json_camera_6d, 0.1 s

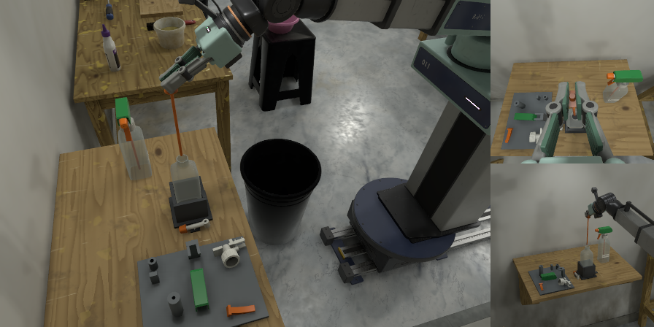R -133 -147 643, -79 57 24, -29 -69 67, 8. Camera 1543, 1 -69 -72
{"arm": {"position": [-0.133, -0.147, 0.643], "rotation": [-0.547, -0.453, -0.704, -0.290, -0.686, 0.667], "gripper": 0.008}}

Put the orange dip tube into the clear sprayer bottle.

{"arm": {"position": [-0.134, -0.128, 0.665], "rotation": [-0.547, -0.453, -0.704, -0.290, -0.686, 0.667], "gripper": 0.006}}
